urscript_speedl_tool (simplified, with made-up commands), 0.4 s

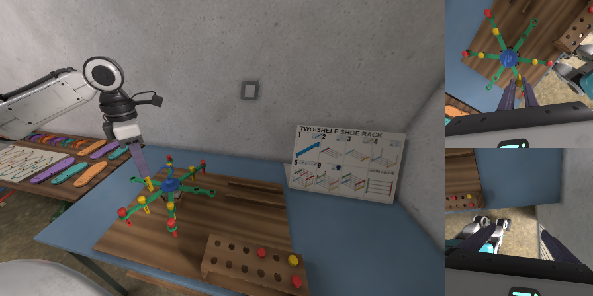R 393 233 -16, 0 100 0, 90 0 -44, 128. L -233 298 333, 1 100 -1, 54 -1 -84, 20. Base. Camera 552, 0 55 84, 100 0 0

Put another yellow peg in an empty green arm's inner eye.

right: speedl(in_tool([0.000, 0.000, 0.000, 0.00, 0.00, 0.00]), a=5)
right: rq_move(0)
left: speedl(in_tool([-0.019, -0.220, 0.033, 0.01, -0.01, 0.00]), a=5)
left: rq_move(255)
set_base([0.000, 0.000, 0.000])
